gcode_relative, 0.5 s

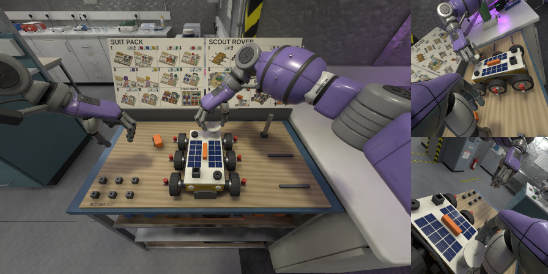R 561 -26 991, 0 0 -100, -24 97 0, 48, tips 15 15 125, 24 78 125, 7 78 125, -10 40 66. L 452 241 1030, 0 0 -100, -50 87 0, 39, tips 15 -19 124, 24 -74 126, 6 -74 125, -10 -40 66. Base. Head 0 45. Camera 166 0 1323, 71 0 -70, 0 -100 0

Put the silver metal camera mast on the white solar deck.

T1 G91 G1 X0.1 Y-0.2 Z-0.3 A0.2 B0.1 C-21.9 S28.9
T1 M100 (thumb) 1.9 23.1 -8.6
T1 M100 (index) -1.3 -13.8 -3.2
T1 M100 (middle) 0.2 -13.8 -3.4
T1 M100 (ring) 0.0 0.0 -3.6
T2 G91 G1 X0.0 Y0.0 Z0.0 A0.0 B0.0 C0.0 S39.8
